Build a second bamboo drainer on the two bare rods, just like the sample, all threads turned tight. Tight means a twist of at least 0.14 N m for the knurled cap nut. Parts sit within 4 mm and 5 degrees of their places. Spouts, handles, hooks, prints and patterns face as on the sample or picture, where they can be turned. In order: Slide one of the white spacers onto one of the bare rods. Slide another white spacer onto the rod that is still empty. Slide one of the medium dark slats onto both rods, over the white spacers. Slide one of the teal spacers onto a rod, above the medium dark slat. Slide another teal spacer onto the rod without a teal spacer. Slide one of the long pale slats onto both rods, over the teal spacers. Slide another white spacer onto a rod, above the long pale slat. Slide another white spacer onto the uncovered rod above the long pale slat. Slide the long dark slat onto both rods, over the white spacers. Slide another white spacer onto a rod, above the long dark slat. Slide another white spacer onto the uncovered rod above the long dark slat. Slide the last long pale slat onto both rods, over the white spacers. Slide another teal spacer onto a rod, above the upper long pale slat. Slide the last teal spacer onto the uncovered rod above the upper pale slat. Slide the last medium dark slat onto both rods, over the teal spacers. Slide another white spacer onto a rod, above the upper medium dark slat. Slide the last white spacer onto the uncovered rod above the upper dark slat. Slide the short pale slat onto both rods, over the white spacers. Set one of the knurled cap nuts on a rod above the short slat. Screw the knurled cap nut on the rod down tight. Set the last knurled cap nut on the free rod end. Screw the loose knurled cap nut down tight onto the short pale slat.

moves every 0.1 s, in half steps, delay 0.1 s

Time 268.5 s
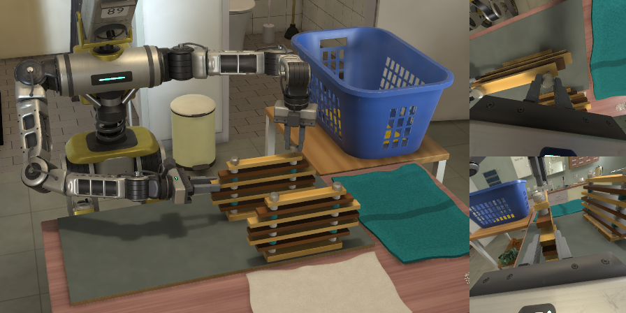C529 R487745654595511529529500404027e366742659 L539726668500600500597500477025e532690738

L501508504
L501510502
L500512500
L500510500
L500508500500508500500
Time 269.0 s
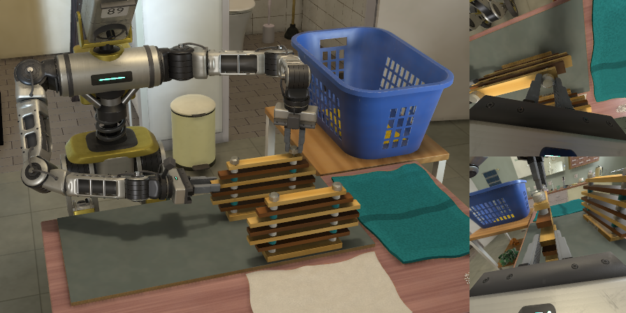C529 R487745654595511529529500404027e366742659 L539728669500600500597500477025e532691739

L500504500500546500500
L500500500500586500500
L500500500500606500500
L500500500500610500500
L500500500500610500500
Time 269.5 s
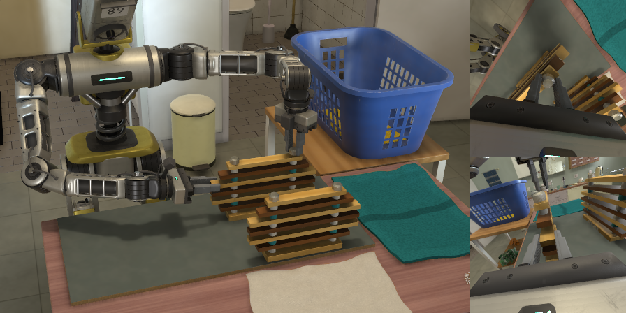C529 R487745654595511529529500404027e366742659 L539729669500600500557500418025e532691739

L500500500500610500500e500494503
L500500500500612500500
L500500500500612500500
L500500500500610500500
L500500500500610500500
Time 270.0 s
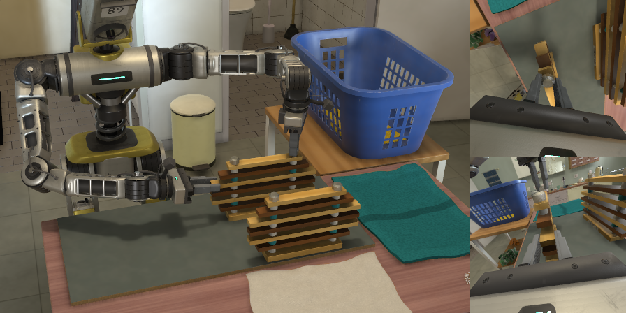C529 R487745654595511529529500404027e366742659 L539729669500600500459500409025e532691739

L500500500500612500500
L500500500500612500500
L501500502500610500500
L501500502500610500500
L501500502500610500500e500494503
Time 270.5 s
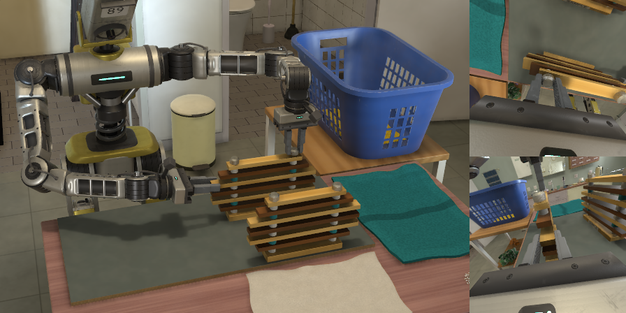C529 R487745654595511529529500404027e366742659 L539729669500600500401500489025e532692739

L501500502500612500500
L501500502500612500500
L500500500500610500500
L500500500500610500500
L500500500500612500500
